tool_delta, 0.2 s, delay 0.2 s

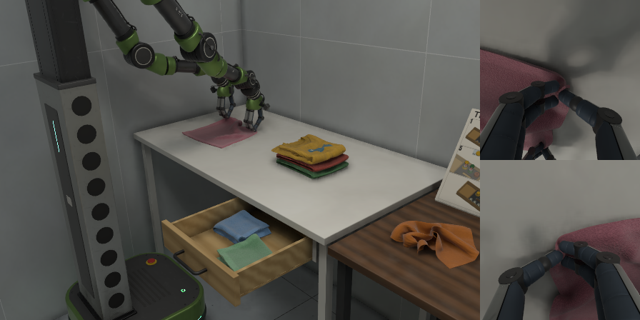R 29 682 1992, -8 100 0, -70 -6 -71, 0, tips 0 -5 141, 12 7 144, -12 7 144. L -91 660 2132, 2 100 -9, 67 5 74, 0, tips 0 6 142, 12 -9 145, -12 -8 145. Base. Camera 1479, -2 38 92, 100 5 0

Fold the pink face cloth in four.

R520507480503497520500t500514493i500488495m500488494 L495498466497500502500t500484492i500515493m500513494 B500500500
